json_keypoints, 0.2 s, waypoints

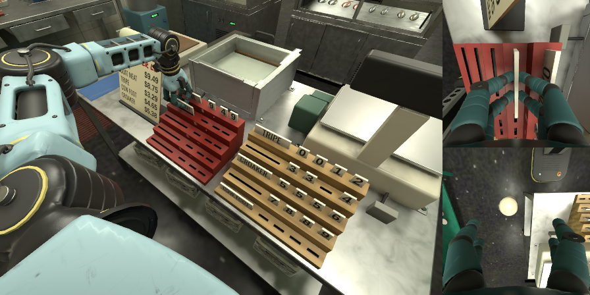R 375 -424 340, 0 0 -100, 0 100 0, 112, tips 19 -66 131, 19 66 131, -19 66 131, -19 -66 131. L 484 543 144, 12 5 -99, 99 0 12, 0, tips 19 8 130, 19 -9 131, -19 -9 131, -19 8 130. Base. Head 39 50. Camera 113 49 600, 50 40 -77, 63 -78 0
{"right": {"points": [375.5, -424.4, 460.1, 375.3, -490.2, 340.1, 375.3, -358.5, 340.2], "thumb": [18.6, -65.8, 131.2], "index": [18.6, 65.7, 131.2], "middle": [-18.6, 65.7, 131.2], "ring": [-18.6, -65.7, 131.2]}, "left": {"points": [469.1, 537.1, 262.9, 494.2, 542.5, 145.3, 473.9, 542.6, 142.7], "thumb": [18.6, 7.8, 130.4], "index": [18.6, -8.8, 130.5], "middle": [-18.6, -8.6, 130.6], "ring": [-18.6, 8.1, 130.4]}, "base": [0.0, 0.0, 0.000], "head": [0.680, 0.874]}

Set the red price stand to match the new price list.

{"right": {"points": [375.5, -424.3, 460.1, 375.4, -490.0, 340.0, 375.4, -358.3, 340.2]}, "left": {"points": [467.9, 540.6, 255.1, 493.9, 542.7, 137.6, 474.0, 542.8, 134.9], "thumb": [18.6, -3.3, 125.4], "index": [18.6, 9.0, 121.6], "middle": [-18.6, 9.3, 121.6], "ring": [-18.6, -9.4, 121.3]}, "base": [0.1, -0.6, 0.000]}
